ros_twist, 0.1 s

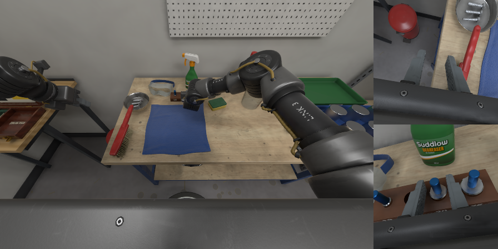R 731 -23 951, 89 0 -45, 0 -100 0, 34. L 480 420 1103, 48 0 -88, -1 -100 0, 34. Base. Head 0 54. Camera 123 0 1461, 58 0 -81, 0 -100 0

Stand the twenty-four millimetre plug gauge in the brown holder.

right_twist: {linear: {x: -0.050, y: 0.002, z: 0.058}, angular: {x: 0.00, y: 0.00, z: 0.00}}
right_gripper: {position: 0.040}
left_twist: {linear: {x: 0.000, y: 0.000, z: 0.000}, angular: {x: 0.00, y: 0.00, z: 0.00}}
left_gripper: {position: 0.034}
cmd_vel: {linear: {x: 0.000, y: 0.000}, angular: {z: 0.00}}
head: {pan: 0.00, tilt: 0.00}
